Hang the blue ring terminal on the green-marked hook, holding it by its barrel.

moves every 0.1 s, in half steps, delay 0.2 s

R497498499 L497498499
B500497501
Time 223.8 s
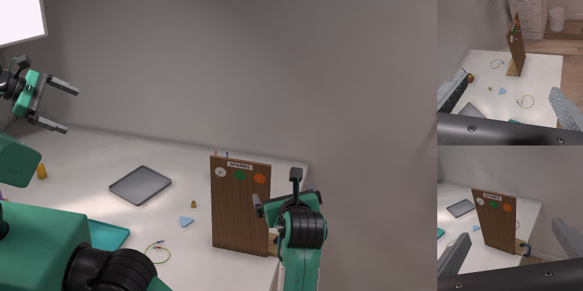C534 R530711517490533594598484515110e521776425 L405689571584553511489537408110e294726571

B499489505
B497478510
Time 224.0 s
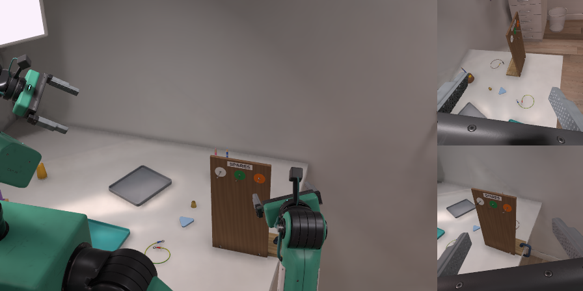C534 R530711517490533594598484515110e521775425 L405688571584553511489537408110e294726571

L504498494 B496466516
B495456520
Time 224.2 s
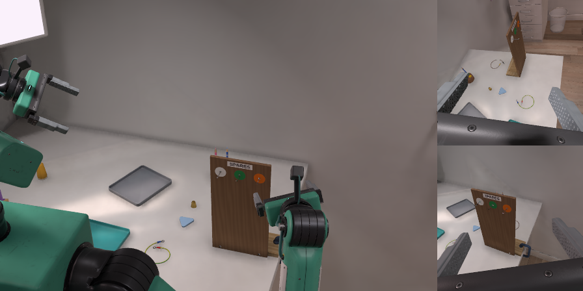C534 R531711518490533594597484516110e523775425 L405689571584552512490536407110e295726570

B494448523
B493442526
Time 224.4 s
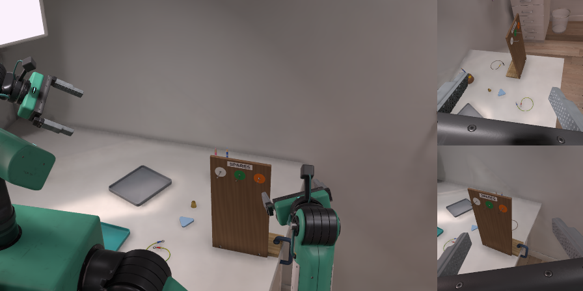C534 R539711519486533593597484520110e535775426 L411688567584553515493537407110e301726562

B493437529
B494434530
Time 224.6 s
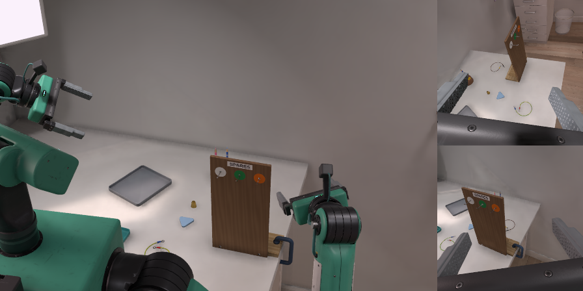C534 R545711520484533593596484522110e541775427 L417688564583553517496537407110e304726558

B494434530
B493435530
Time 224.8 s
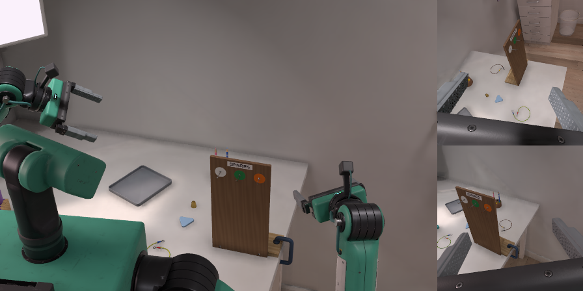C534 R555711522480533592595484527110e554775429 L424688560582553521500537407110e312726550

B493438529
B494443526
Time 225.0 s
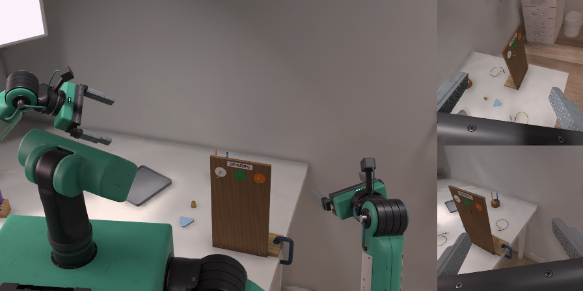C534 R565712525475533591594484531110e568775432 L433689557581553524504537407110e321726541

B495450522
B495459519
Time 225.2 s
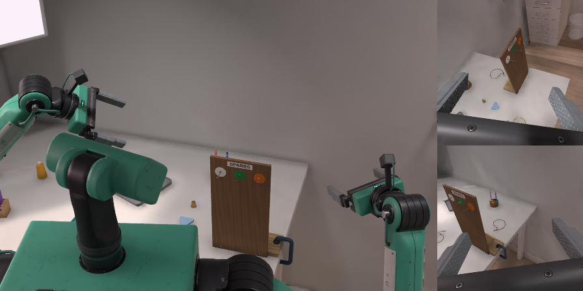C534 R574712527472533590592484535110e581775435 L441688554580553528508537407110e329726534

B496469515
B497480509
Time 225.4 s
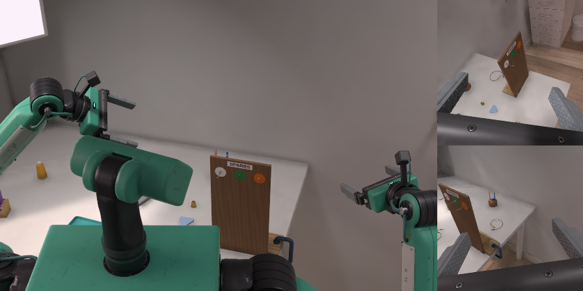C534 R581712530469533589591485538110e592775438 L447688553579553530511537408110e337726528

B499491504
hold
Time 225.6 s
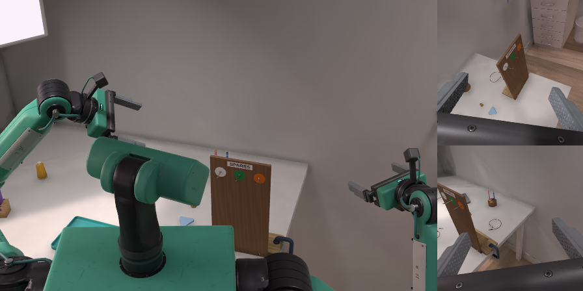C534 R585712532467533588590484540110e600775440 L451688551579553532513537408110e342726523

hold
hold
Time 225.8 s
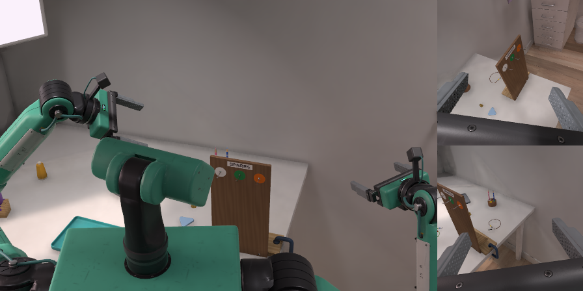C534 R585712532467533588590484540110e601775441 L451688551579553532513537408110e343726522

hold
L500516506498498501493
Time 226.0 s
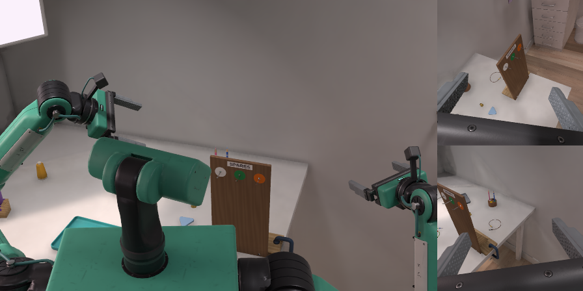C534 R584711532467533588590484540110e601775441 L450689552579553532513536408110e343726523

L494536519497498499485
L491558531496496500500
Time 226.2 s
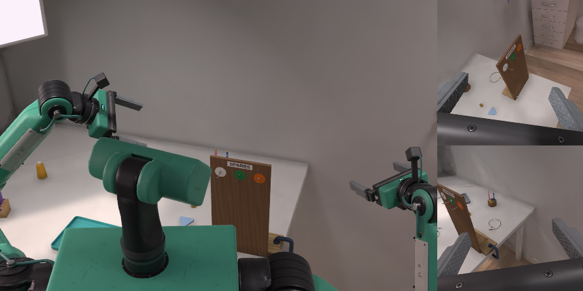C534 R585712532467533588590484540110e601775441 L451690552578553532514536408103e343727522

L489574538494496500493
L488588541491494499500
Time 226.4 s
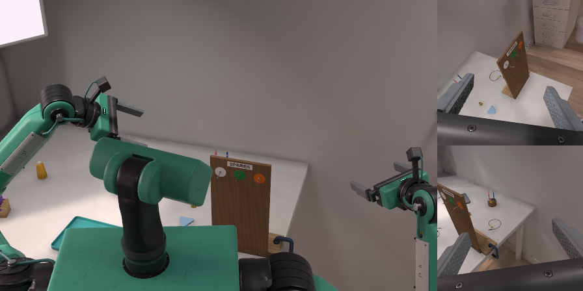C534 R585711532467533588590484540110e601775441 L450696556578553532515535407095e342731521

L489596543491492499493
L488598541491492499500
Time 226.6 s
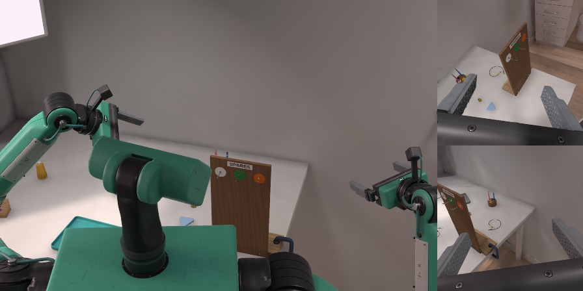C534 R585711532467533588590484540110e601775441 L449705560578554532517531407088e341736518

L487600539491492499493
L486600537489492500500
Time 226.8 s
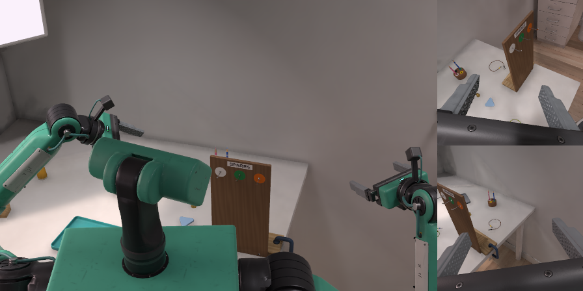C534 R585711532467533588590484540110e601775441 L448716565577555532519528406081e339742515

L486600537489492500493
L488600535489492500500
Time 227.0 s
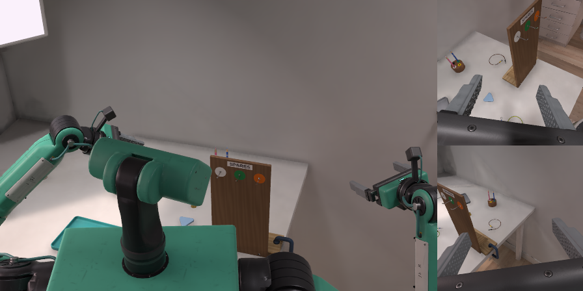C534 R585711532467533588590484540110e601775441 L447724568576556533522525406074e339745513

L489602534489492500493
L491602531491492499500
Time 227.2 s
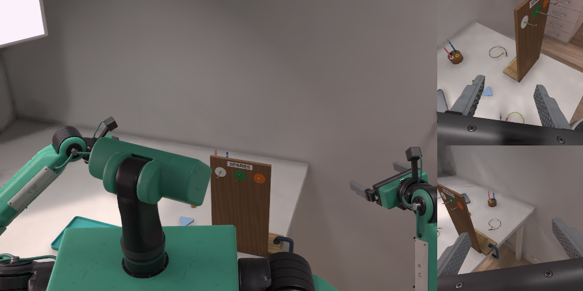C534 R585711532467533588590484540110e601775441 L446738573575557532525520405067e338752509

L492602531491490499492
L494602528489490500500
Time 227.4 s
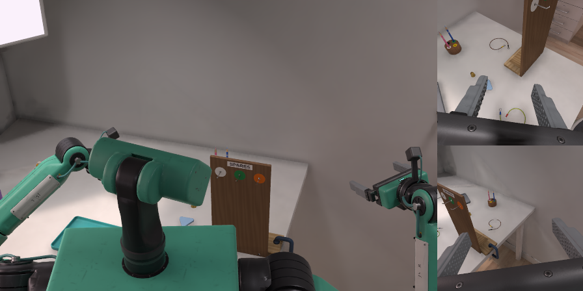C534 R585711532467533588590484540110e601775441 L445746576575558532527517405060e338754507

L493604526489492500493
L495604526491492499500
